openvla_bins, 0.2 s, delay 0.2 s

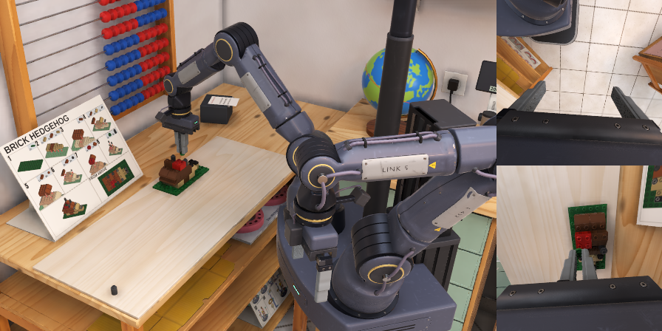R -210 -52 1848, -1 87 50, -87 -25 42, 8. L 108 191 1039, -1 87 50, 26 48 -84, 110. Base. Camera 1021, 1 -87 -50

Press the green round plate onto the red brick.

128 128 128 128 128 128 0 128 128 128 128 128 128 255 128 128 128
